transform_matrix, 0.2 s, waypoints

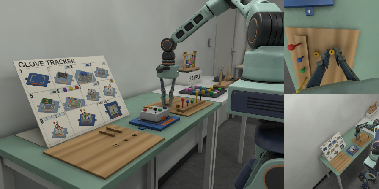R 486 -237 855, 0 1 -100, 98 22 0, 20. Base. Camera -53 812 1147, 54 -82 -22, -83 -55 1
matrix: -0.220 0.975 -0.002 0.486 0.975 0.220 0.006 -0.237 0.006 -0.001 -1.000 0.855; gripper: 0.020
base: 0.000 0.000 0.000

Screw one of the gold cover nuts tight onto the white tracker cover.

matrix: -0.220 0.976 -0.006 0.481 0.975 0.220 0.012 -0.229 0.013 -0.003 -1.000 0.885; gripper: 0.009
base: 0.000 0.001 0.000
